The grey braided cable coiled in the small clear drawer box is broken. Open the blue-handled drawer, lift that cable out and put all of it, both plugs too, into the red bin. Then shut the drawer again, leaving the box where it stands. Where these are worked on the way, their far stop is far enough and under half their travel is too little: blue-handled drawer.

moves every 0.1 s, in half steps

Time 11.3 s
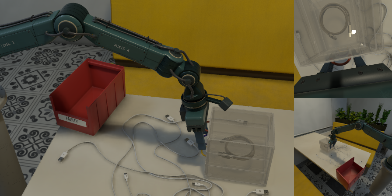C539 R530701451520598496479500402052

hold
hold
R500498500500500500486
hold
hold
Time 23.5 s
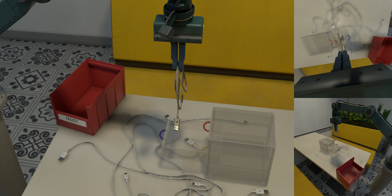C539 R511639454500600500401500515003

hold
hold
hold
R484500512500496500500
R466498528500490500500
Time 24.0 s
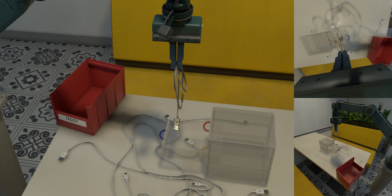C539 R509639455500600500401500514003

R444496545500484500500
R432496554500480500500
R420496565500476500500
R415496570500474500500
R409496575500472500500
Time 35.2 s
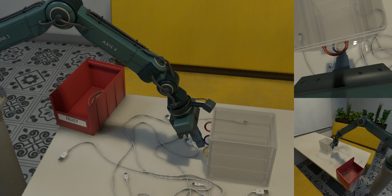C539 R527705452541591491480500402000

R458482509
R458474509500500500540
R462460509500500500528
R471444507500500500540
R476428506500500500538
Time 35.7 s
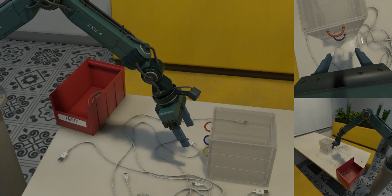C539 R518695454541591491480500402085

R476420506500500500536
R478430504
R484448504
R491474502
hold
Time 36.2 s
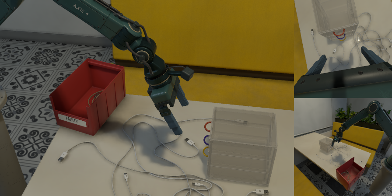C539 R514682455541591491480500402110

R500500500
hold
hold
hold
hold
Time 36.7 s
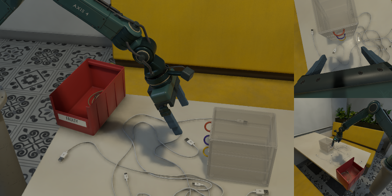C539 R514682455541591491480500402110

hold
hold
hold
hold
hold
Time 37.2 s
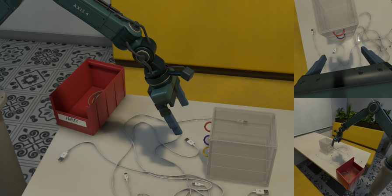C539 R514682455541591491480500402110

done
